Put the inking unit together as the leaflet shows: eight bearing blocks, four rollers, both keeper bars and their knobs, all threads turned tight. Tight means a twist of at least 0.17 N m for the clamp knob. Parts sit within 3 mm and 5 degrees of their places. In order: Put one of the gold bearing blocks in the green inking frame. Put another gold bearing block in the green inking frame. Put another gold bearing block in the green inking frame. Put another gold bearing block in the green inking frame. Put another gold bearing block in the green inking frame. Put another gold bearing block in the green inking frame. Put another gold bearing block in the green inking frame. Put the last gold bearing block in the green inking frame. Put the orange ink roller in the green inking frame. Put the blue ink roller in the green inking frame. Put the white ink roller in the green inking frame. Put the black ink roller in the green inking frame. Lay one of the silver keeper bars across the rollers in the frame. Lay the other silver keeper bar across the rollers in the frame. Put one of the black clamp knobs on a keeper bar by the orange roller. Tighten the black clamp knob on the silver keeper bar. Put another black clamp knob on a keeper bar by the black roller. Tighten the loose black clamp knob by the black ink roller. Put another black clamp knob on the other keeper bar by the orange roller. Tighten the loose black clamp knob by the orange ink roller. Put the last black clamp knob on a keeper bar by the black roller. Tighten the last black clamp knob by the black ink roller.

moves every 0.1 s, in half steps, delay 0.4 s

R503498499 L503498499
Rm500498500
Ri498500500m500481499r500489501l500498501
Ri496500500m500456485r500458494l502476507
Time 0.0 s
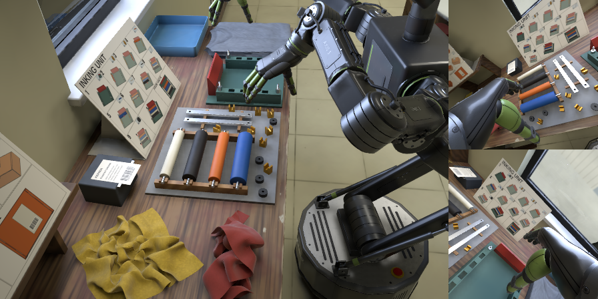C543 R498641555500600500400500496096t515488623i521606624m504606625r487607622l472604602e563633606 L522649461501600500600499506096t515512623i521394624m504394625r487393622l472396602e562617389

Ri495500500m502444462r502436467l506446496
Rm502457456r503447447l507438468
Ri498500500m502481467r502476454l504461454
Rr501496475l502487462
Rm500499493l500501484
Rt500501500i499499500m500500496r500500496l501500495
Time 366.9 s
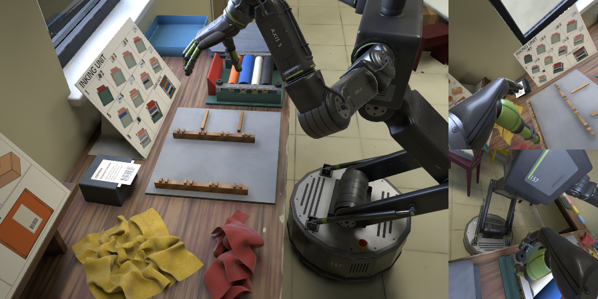C543 R542686586498600499560500420032t515523624i523570625m506570625r490540566l478539559e583646648 L487628459500600500600500490096t515512623i521394624m504394625r487393622l472396602e547633417

R503498499500544500500i500499500m500496501
R502498501500570500500t500501500m500496500
R502498504499588502500t501500500i500498499m500499500e572490539
R503498502499596502500t501506498i499494498m500497498r500500499l501500499
R502498501497598501500t502513497i499491498m500494497r500500497l501500497
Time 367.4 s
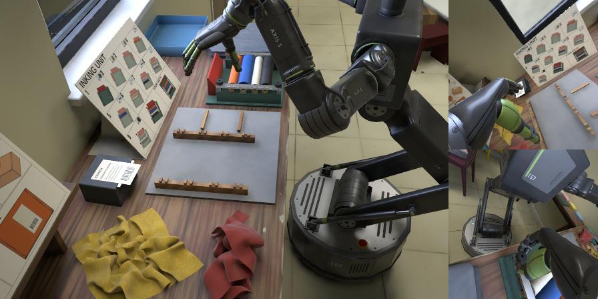C543 R543686585499600500551500414020t515528624i524563626m506564625r490540566l478539559e587646650 L487628459500600500600500490096t515512623i521394624m504394625r487393622l472396602e547633417

R502498501497598501500t502517495i499490497m500491496
R502496501497592501500m500492497r500500497e552474514
R502496501497586501500r500500497l500500498
R502498501497582501500m499492497l500500498
R501498498498582499500r500500497l500501498
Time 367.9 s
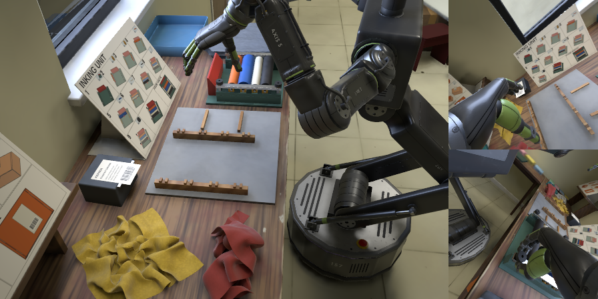C543 R543686586499600500479500402018t515529624i524562625m506563625r490540565l479539558e602644658 L487628459500600500600500490096t515512623i521394624m504394625r487393622l472396602e547633417

R501496498498584499500r500500497l501501498
R500496500500588500500
R500496500500592500500r500501497l500501498
R500496500500596500500
R500498500500600500500
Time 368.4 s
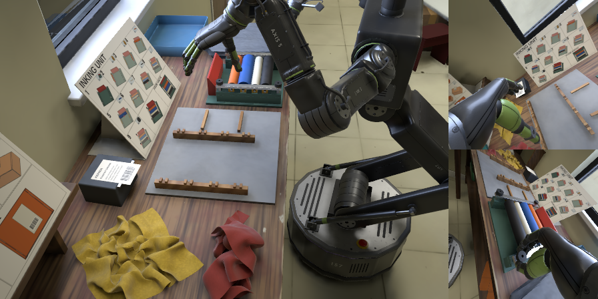C543 R543686586499600500411499454016t515530624i525561625m506563625r490540560l479540555e609637659 L487628459500600500600500490096t515512623i521394624m504394625r487393622l472396602e547633417

R500496500500600500500r499501499l500501498
R500496500498600499500e411450423
R500498500499600497500e431412412
R502498501501600498500r500502499e450390399
R502496501501600498500e469394399
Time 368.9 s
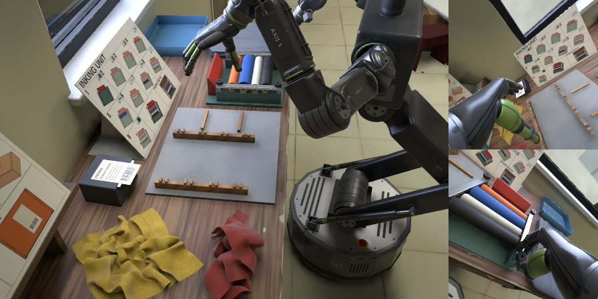C543 R543686585499600499408499538016t514530624i524561625m506563625r490541557l479541552e587632648 L487628459500600500600500490096t515512623i521394624m504394625r487393622l472396602e547633417

R502496501501588498500e479422412
R502496501501552498500
hold
R502498501498504499500
Rt504516496i498491498
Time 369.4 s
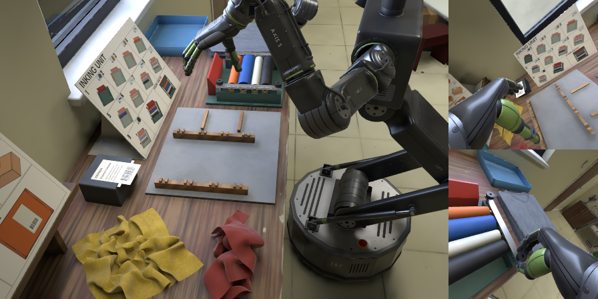C543 R542686585498600499473500596016t514530624i524561625m506563625r490543556l478542550e575608625 L487628459500600500600500490096t515512623i521394624m504394625r487393622l472396602e547633417

hold
hold
R500496500500496500500t503514496i498492497m500493497
R500498500500486500500t501506499i499496499m500497499
R500498500500456500500t500499500i500501500m500501500
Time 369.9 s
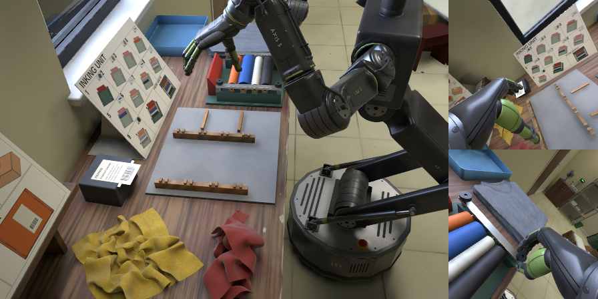C543 R542686585498600499488501599016t514530624i524561625m506563625r490543556l478542550e575607623 L487628459500600500600500490096t515512623i521394624m504394625r487393622l472396602e547632417

R502498501500424500500t500497500i500503500m500503500e535494536
R502498501502402501500t500496500i500504500m500504500
R504498500502394501500t500494500i500509500m500506500r500499502l500499501
R504498500500390500500t500495500i500507500r500498506l501498505e582528587
R505500503500390500500t500498500i500504500r500498504l500498504
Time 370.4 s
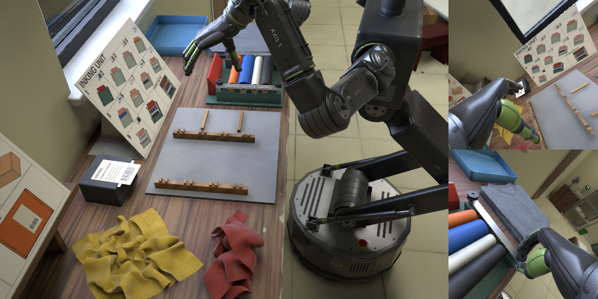C543 R542686585499600499473500596018t515529624i524562626m506563625r490543556l478542550e576607625 L487628459500600500600500490096t515512623i521394624m504394625r487393622l472396602e547633417

R505498503502396501500r500497504l501498506e593544579
R503498502501402503500r500498504e587534557
R502500501499410502500l501499504
R502500501498420499500
R501500503498428499500r500500502e532518516
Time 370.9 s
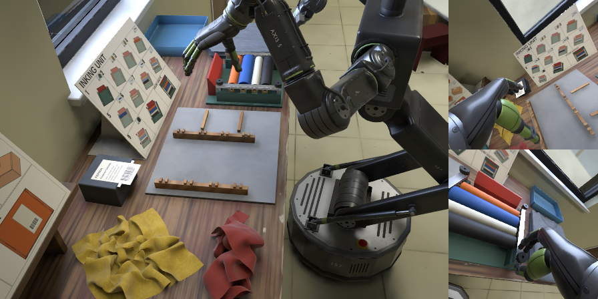C543 R543686585500600500403500523032t515523624i524570626m506570626r490541560l478540554e599615649 L487628459500600500600500490096t515512623i521394624m504394625r487393622l472396602e547633417

R501498503500430500500l500500501
R501498503499432502500r500501501e504544516
R501498503499432502500r500501501e491570520
R501500503500426500500e475580515
R501500503502414501500e458582505
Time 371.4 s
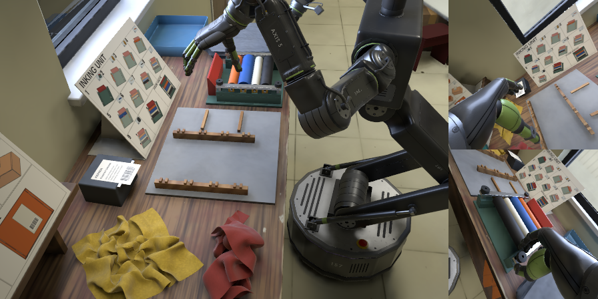C543 R543686586499600500414499449031t515523624i524570626m506570626r490539565l479539559e611620655 L487628459500600500600500490096t515512623i521394624m504394625r487393622l472396602e547633417

R501500503502404501500
R501498503502396501500
R500498500502392501500
R500500500500390500500
R502500501500398500500e418500450
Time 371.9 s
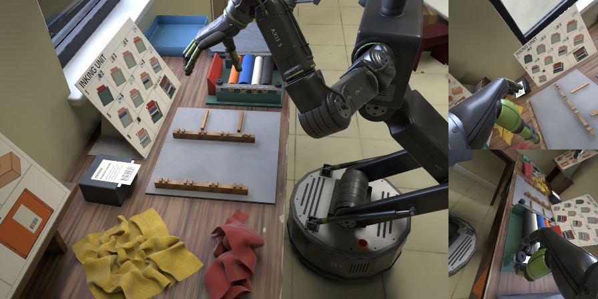C543 R543686586499600500468500405031t515523624i524570626m506570626r490540566l479539560e603639658 L487628459500600500600500490096t515512623i521394624m504394625r487393622l472396602e547632417

R502498501502438501500
hold
hold
hold
hold
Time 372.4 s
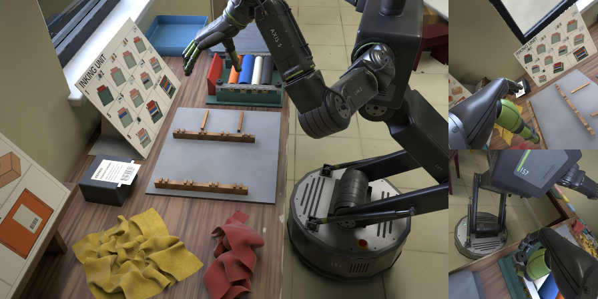C543 R542686586499600498558499418031t515523624i524570626m506570626r490540566l479539560e584642648 L487628459500600500600500490096t515512623i521394624m504394625r487393622l472396602e547633417

hold
R501500498
hold
hold
hold
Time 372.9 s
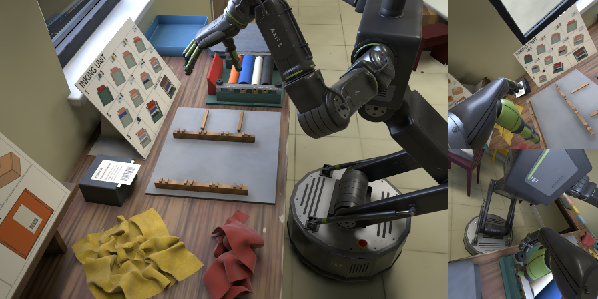C543 R543686586498600499560501420031t515523624i524570626m506570626r490540566l479539560e584641648 L487628459500600500600500490096t515512623i521394624m504394625r487393622l472396602e547633417

Rt500505500i500493500m500494500
R503500502500504500500
R503500502500506500500t500505500i500493500
R503498502500514500500t500504500i500493500m500494500
R502498501500538500500t500504500i500498500m500494500
R502498501500566500500t500499500i499499499m500497500
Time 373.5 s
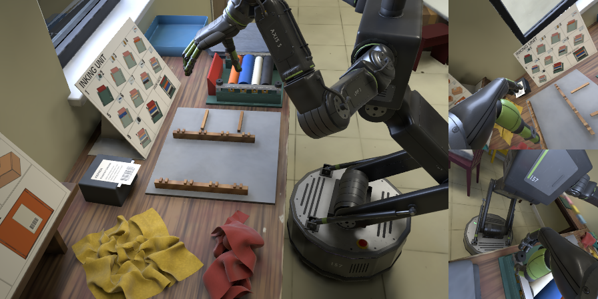C543 R542686586498600500560501420030t515524624i524569626m506569626r490540566l479539560e584642648 L487628459500600500600500490096t515512623i521394624m504394625r487393622l472396602e547633417

R503498502497586501500t501507498i499494498m500498498
R503500502497594501500t502513496i498491497m500495497r500500497l501500498e577488538
R502498501499598502500t503518494i498489497m500493496l501500497
R502498501500598500500m500492496r500500497
R502498501497592501500r500500497l501500497
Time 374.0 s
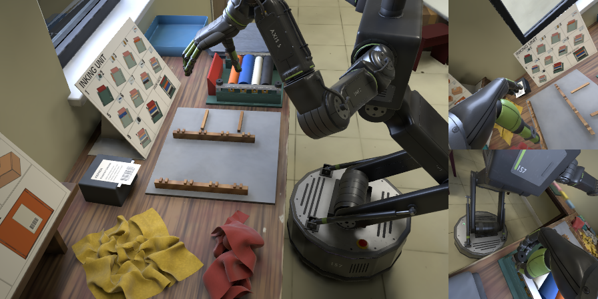C543 R542686586499600500535501406019t514528625i524563626m506562626r490540566l479539560e590642652 L487628459500600500600500490096t515512623i521394624m504394625r487393622l472396602e547633417

R503496499497584501500i498489497m500492497r500500497e540470507
R503496499497580501500l500500497
R503496499497580501500r500500497
R503498499498580499500
R503498499500582500500r500501497l500501498
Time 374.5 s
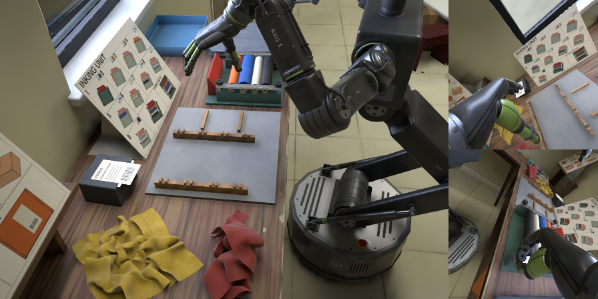C543 R543686586499600500444500417016t514530624i524562626m506562625r490540562l479539556e609636659 L487628459500600500600500490096t515512623i521394624m504394625r487393622l472396602e547633417

R502496501500586500500
R500498500500592500500
R501498498498596499500
R501496498498600499500t504517495r499501499l500501499
R500498500501600498500
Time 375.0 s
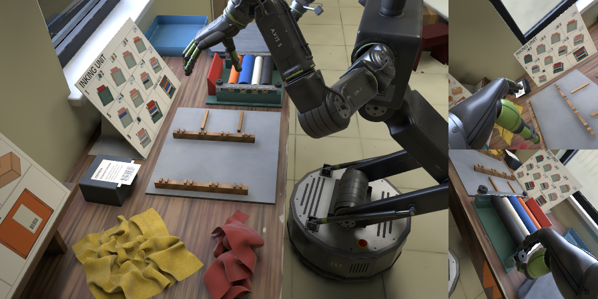C543 R543686586499600500405499470016t513530624i524561626m506562625r490540558l479539553e608631658 L487628459500600500600500490096t515512623i521394624m504394625r487393622l472396602e547633417

R501498498501600498500e410464420
R503498499501600498500t505517495r500502499l500501499e433434408
R503498499500600496500e454416404
R503496499500598496500e471414402
R503496499501572498500e485438426
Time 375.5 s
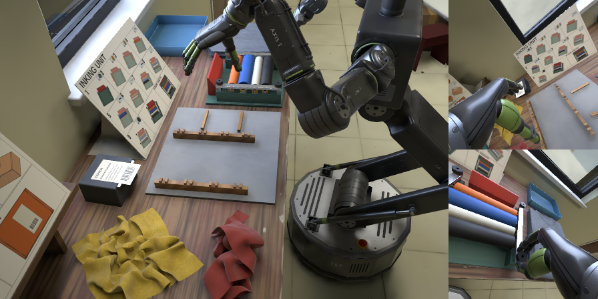C543 R543686586498600498416499554016t513530624i524561626m506562625r490541557l478541551e586625645 L487628459500600500600500490096t515512623i521394624m504394625r487393622l472396602e547633417

R503496499501532498500
hold
hold
R501498498500498500500t505515496i499491497
R501496498500488500500t502507499i499496499m500497499
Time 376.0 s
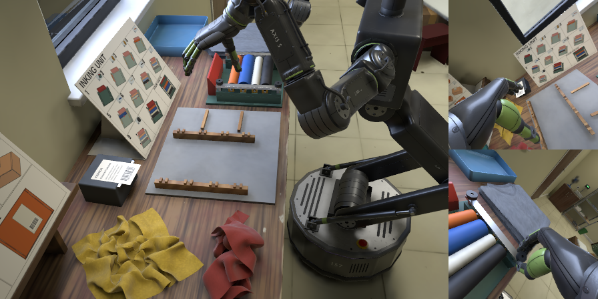C543 R542686585498600500486500599016t514530624i524561626m506562625r490543556l478542550e575606622 L487628459500600500600500490096t515512623i521394624m504394625r487393622l472396602e547633417

R500496500500456500500t500499500i500501500m500501500
R500498500500422500500t499497500i499502500m500503500e535496539
R501498498500402500500t500496500i500504500m500505500
R503498499500394500500t500493500i500510499m500507500r500499502l500499501
R505498503502390501500t501495500i500508499r500498506l501498505e579526587
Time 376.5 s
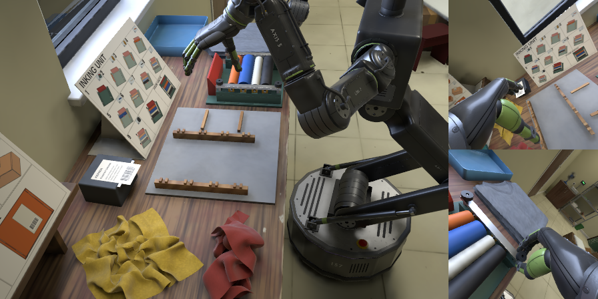C543 R543686585498600500484500599017t515530624i524561626m506562625r490543556l478542550e575606622 L487628459500600500600500490096t515512623i521394624m504394625r487393622l472396602e547633417

R505500503502390501500t501498500i500505499m500503500r500499504l500499504
R504498500500396500500r500497505l500500505
R503500502500402500500i500499500r500498504l500499504e588536560
R503500502500412500500l501499504
R503498502500422500500r500500502e552520526
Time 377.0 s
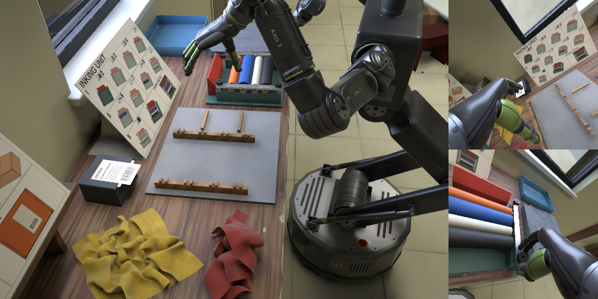C543 R542686585499600500409499541033t514523624i524571625m506570626r490541559l478540553e595611644 L487628459500600500600500490096t515512623i521394624m504394625r487393622l472396602e547632417

R501500503500428500500r500500502
R499498502499432502500l500500501e518534520
R499498502499432502500r500501501e505554524
R501498503499430502500r500501501e492570521
R502500504500426500500e479578516
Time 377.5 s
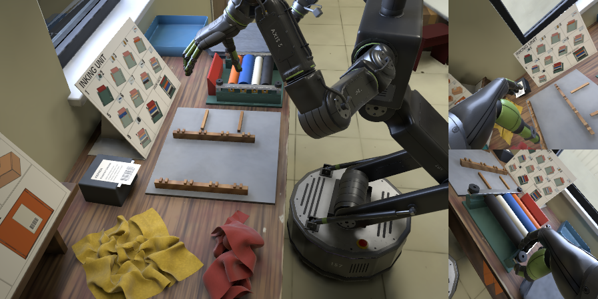C543 R543686585500600501406500467032t515523624i524570625m506571626r490539564l479539559e609617653 L487628459500600500600500490096t515512623i521394624m504394625r487393622l472396602e547633417

R502500504500416500500e461572503
R501500503502406501500
R499498502502398501500
R500498500502392501500
R502500501502390501500
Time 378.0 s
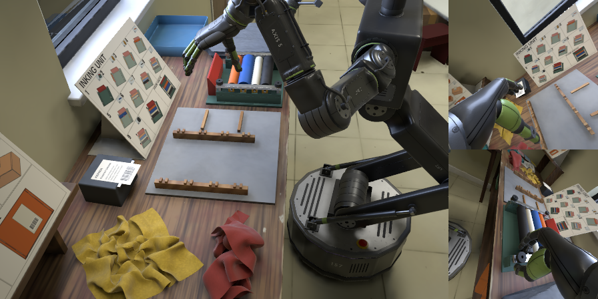C543 R543686586499600500451499413032t515523624i524570625m506571626r490540566l478539559e607635658 L487628459500600500600500490096t515512623i521394624m504394625r487393622l472396602e547633417

R502500501502396501500e417504452
R502498501501434498500
R502498501503476499500
R503500502502496501500
hold
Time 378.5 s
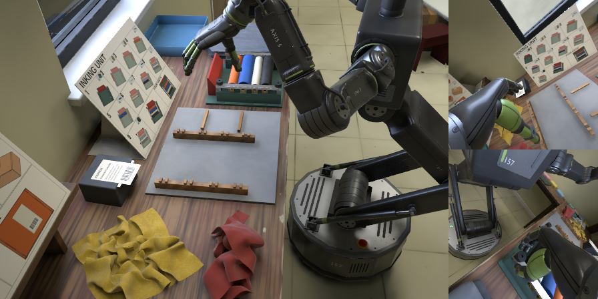C543 R543686586498600499535500406032t515523624i524570625m506571626r490540566l478539560e591641652 L487628459500600500600500490096t515512623i521394624m504394625r487393622l472396602e547633417

Rt500505500i500495500m500494500
R502500501502502501500
R502500501500504500500i500495500m500494500
R502498501500508500500t500504500i500495500m500494499
R502498501500514500500t500504500i500495500m500494500
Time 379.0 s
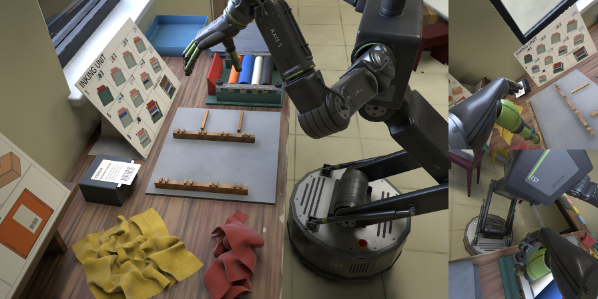C543 R543686586499600499561500421031t515523624i524570625m506570626r490540566l478539560e584641648 L487628459500600500600500490096t515512623i521394624m504394625r487393622l472396602e547633417

R503498502500538500500t500499500i500495500m500499500
R503498502499566502500t501504499i499498499m500498499e554496534
R502498504499586502500t502511497i499497498m500495497r500500498l501500498
R501498503497594501500t502517495i498495498m499491496r500500497e573484533
R502498501497598501500t502516495i499493498l501500497
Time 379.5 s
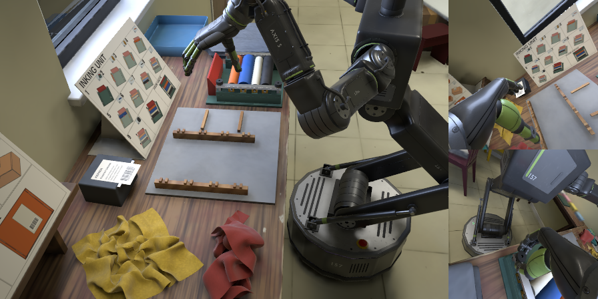C543 R543686586499600500556501417020t515528625i524563626m506563626r490540566l478539560e585641649 L487628459500600500600500490096t515512623i521394624m504394625r487393622l472396602e547633417

R503498499497600501500i499492498m499490496r500500497
R501498498497590501500r500500497l501500497e553468512
R500498500498582499500
R502498501498578499500r500500497l500500498
R502498501497576501500l500500498
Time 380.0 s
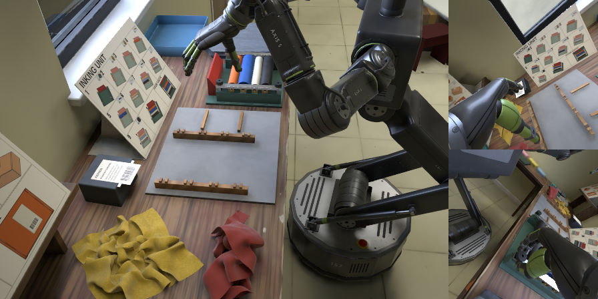C543 R543686586499600500483500402017t515531624i524563625m506563625r490540564l479539557e602638657 L487628459500600500600500490096t515512623i521394624m504394625r487393622l472396602e547633417

R502498501500576500500e494462490
R502498501500580500500r500501497l500501498
R500498500500582500500
R500498500498586499500e438466467
R500498500498592499500
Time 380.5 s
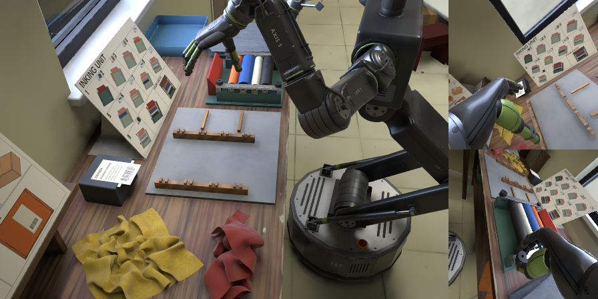C543 R543686586499600500419499441016t515530624i524562625m506562625r491540560l479539554e611631659 L487628459500600500600500490096t515512623i521394624m504394625r487393622l472396602e547633417

R500498500500598500500t501515496r499501499l500501499
R500498500500600500500e405458424
R500498500500602500500
R502498501498602499500r500502499l500501499
R502498501499600497500e439470421
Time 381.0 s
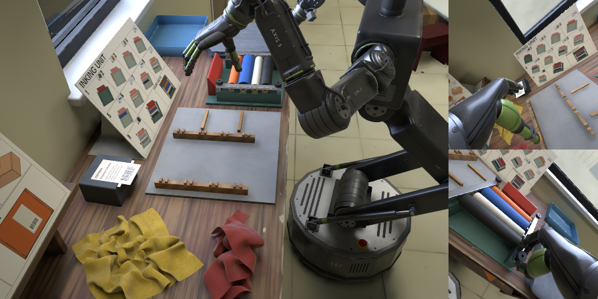C543 R543686586499600499403499523016t515530624i524562625m506562625r491541557l479540552e594620648 L487628459500600500600500490096t515512623i521394624m504394625r487393622l472396602e547633417

R502498501499600497500e458446413
R502498501501582498500e474454429
R502498501501544498500
hold
hold
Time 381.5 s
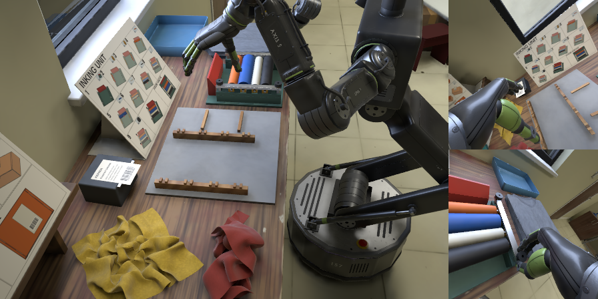C543 R542686585498600499452500588016t514530624i524561625m506562625r490543556l478542551e578613632 L487628459500600500600500490096t515512623i521394624m504394625r487393622l472396602e547633417

hold
R503496499500496500500t502509498i499496499m500495498
R502496501500486500500t500501500i500499500m500499500
R502498501499456502500t500498500i500502500m500502500
R503498499499424502500t500496500i500504500m500504500
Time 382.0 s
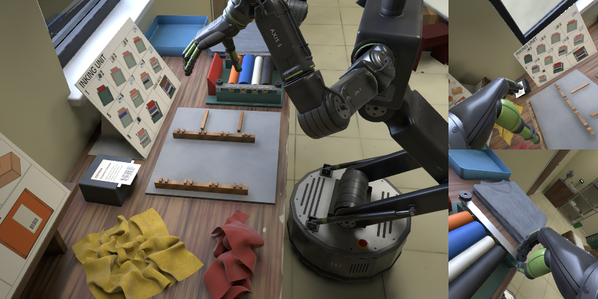C543 R542686585499600500488500599016t514530624i524561625m506562625r490543556l478542550e574608623 L487628459500600500600500490096t515512623i521394624m504394625r487393622l472396602e547633417

R503498499500402500500t500494500i500507500m500507500r500499502l500499501e550500557
R503498502502394501500t500494500i500507500m500507500r500498504l500499503
R503498502502392501500t501497500r500497505l501498506
R504500500500392500500i500502500m501501500r500499506l501499504e591538587
R503500502500396500500t501501500r500499504
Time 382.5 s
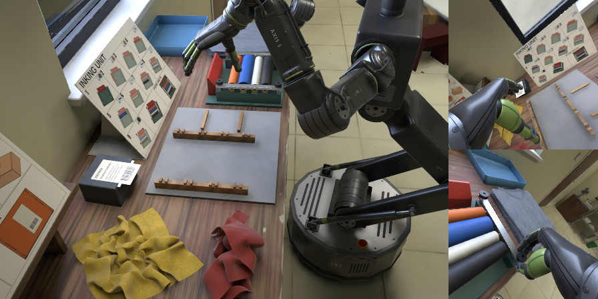C543 R542686585499600499449500586023t514527624i524564625m506566626r490543556l478542550e581608631 L487628459500600500600500490096t515512623i521394624m504394625r487393622l472396602e547633417

R503498502500400500500l500500502e589534561
R503500502500410500500r500500502
R502498501499422502500r500500502e552522526
R501500503497428501500r500500502l500500502
R501498503499430502500r500500502
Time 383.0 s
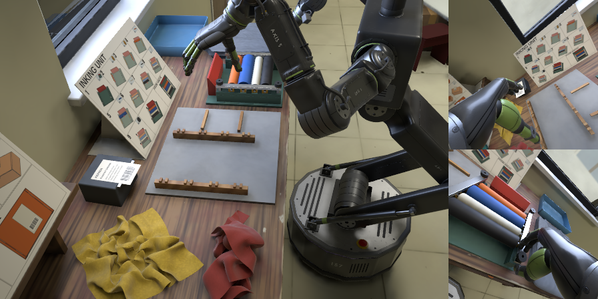C543 R543686585500600500400500505032t515523624i524570625m506570626r490540563l479540556e604616651 L487628459500600500600500490096t515512623i521394624m504394625r487393622l472396602e547633417

R499498502499430502500e502546517
R499498502500430500500e487564518
R500500504500426500500l501499501e476576514
R502500504502416501500e462580506
R502500504502406501500
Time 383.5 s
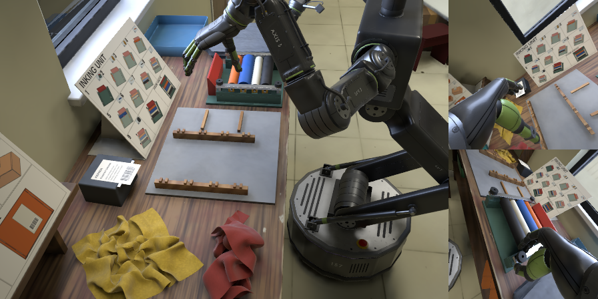C543 R543686585498600500421499438031t515524624i524570625m507570626r490540565l478540559e611624657 L487628459500600500600500490096t515512623i521394624m504394625r487393622l472396602e547633417

R502500501502396501500
R500498500502390501500
R500498500500390500500e412512456
R500498500500400500500
R500498500502438501500
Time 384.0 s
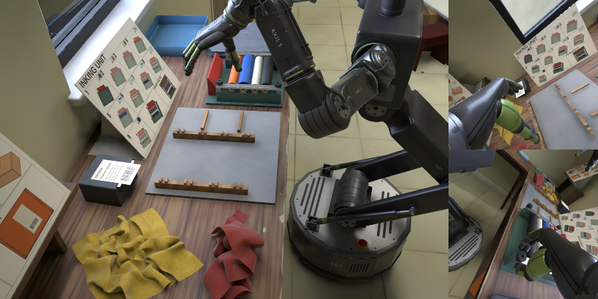C543 R543686586499600500486500401031t515524624i524570625m507570626r490540566l479539560e599640656 L487628459500600500600500490096t515512623i521394624m504394625r487393622l472396602e547633417

R502500501
hold
hold
hold
Rt500501500i500499500m500498500
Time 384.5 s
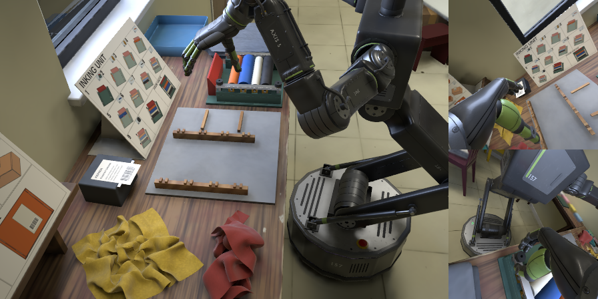C543 R542686585498600499560500420031t515524624i524570625m507570626r490540566l479539560e584643648 L487628459500600500600500490096t515512623i521394624m504394625r487393622l472396602e547633417

Rt500505500i500495500m500494500
R503498502500504500500
R503498502500508500500t500504500i500495500m500494500
R502498501500514500500t500504500i500495500m500494500
R502498501500538500500t500504500i500495500m500499499e530494520
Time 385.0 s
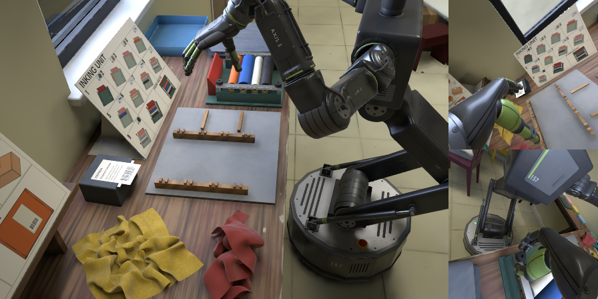C543 R542686586498600499560501420030t515524624i524570625m507569626r490540566l479539560e584643648 L487628459500600500600500490096t515512623i521394624m504394625r487393622l472396602e547633417

R503500502500566500500t500500499i499499500m500498499
R503500502500584500500t501507498i499497499m499495498r500500499l500500499
R503498502497594501500t502512496i498495498m499492497r500500497l500500497e575484534
R502498501497598501500t502516495i499493497m499490496
R502498501499598502500t502516495i499492497r500500497l501500497
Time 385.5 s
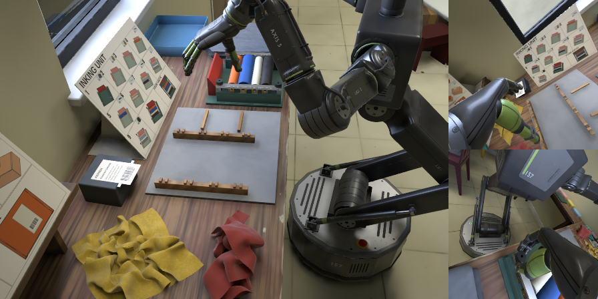C543 R542686586499600500541501409020t514529625i525563626m507564626r490540566l479539560e590642652 L487628459500600500600500490096t515512623i521394624m504394625r487393622l472396602e547632417

R503496499499592502500t502515496r500500497l501501497e555468513
R503496499497584501500
R503496499497580501500r500500497l500500498
R500496500497578501500r500500497l500500498e507470495
R500496500498578499500
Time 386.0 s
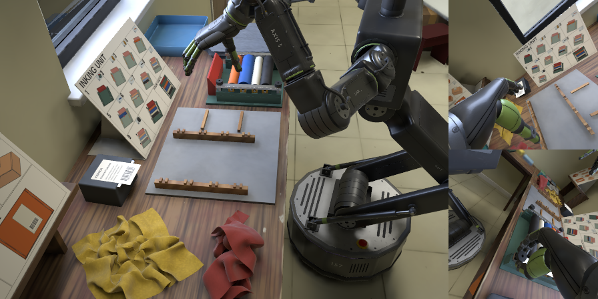C543 R543686586499600501457500410016t515531624i524562625m506562625r490540563l479539556e608636659 L487628459500600500600500490096t515512623i521394624m504394625r487393622l472396602e547633417

R503496499500580500500e472464484
R501498498500582500500r499501498l500501498
R500496500500586500500
R500496500498594499500e418460450
R500498500498598499500r500501499l500501499
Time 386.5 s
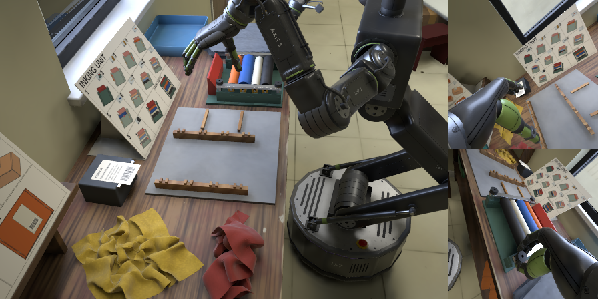C543 R543686586499600500408499461016t515530624i524562625m506562625r491540559l479540553e608628657 L487628459500600500600500490096t515512623i521394624m504394625r487393622l472396602e547633417

R500496500500600500500
R500496500501600498500e410468420
R500496500501600498500r500502499
R502498501501602498500e440460417
R502498501501600498500e464432407
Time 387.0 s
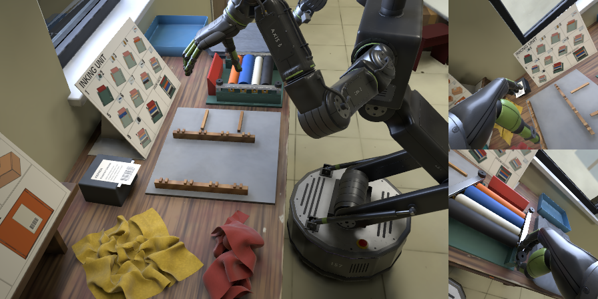C543 R543686585499600498410500543016t514530624i524562625m506562625r490541557l478541551e588620644 L487628459500600500600500490096t515512623i521394624m504394625r487393622l472396602e547633417

R502496501501578498500e483434421
R502496501501540498500
hold
hold
hold
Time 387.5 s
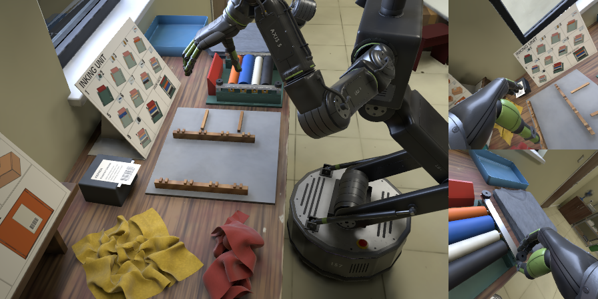C543 R543686585498600499470501595016t514530624i524562625m506562625r490543556l478542551e576610627 L487628459500600500600500490096t515512623i521394624m504394625r487393622l472396602e547633417

R502496501500498500500t501508498i499497499m500496498
R500496500500488500500t499500500i500499500m500499500
R500496500500456500500t500498500i500502500m500502500
R502498501500422500500t500496500i500504500m500504500e534496538
R504498500500402500500t501494500i500507500m500507500r500499502l500499501
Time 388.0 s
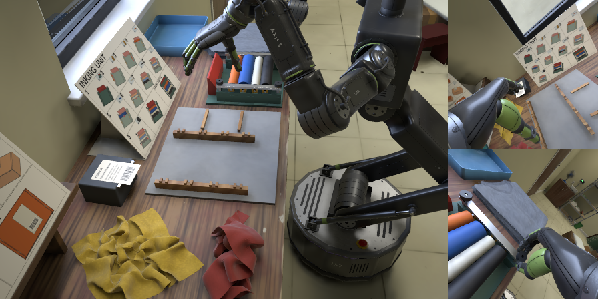C543 R542686585499600499487500599016t514530624i524562625m506562625r490543556l478542551e575606622 L487628459500600500600500490096t515512623i521394624m504394625r487393622l472396602e547633417

R504498500502394501500t501494500m500507499r500497503l501498505
R503498502501390503500t501497500m500504499r500498506l500499504e580526586
R503500502500392500500m501501500r500499504l501498504
R504498500500396500500t500501500l500499504
R503500502500402500500r500500502l501499504e588536560
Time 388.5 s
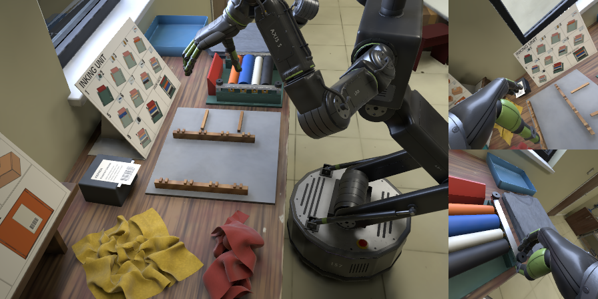C543 R542686585499600499441500581025t514526624i524566625m506567626r490543556l478541551e582606630 L487628459500600500600500490096t515512623i521394624m504394625r487393622l472396602e547632417

R503500502500412500500r500500502l500501503
R502498501499422502500r500500502l500500502e552520526
R502498501499428502500r500500502l500500501
R501498503500432500500r500500502e518530517
R500500504500434500500r500500502e502552520
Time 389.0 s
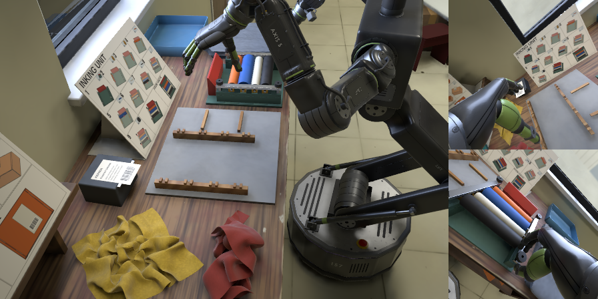C543 R543686585500600500400500496031t515523624i524569625m507571625r490541562l479539557e604615651 L487628459500600500600500490096t515512623i521394624m504394625r487393622l472396602e547633417

R499498502499434502500e492568521
R501500503500430500500e479574516
R502500504500418500500e463572504
R501500503500406500500
R501498503502398501500
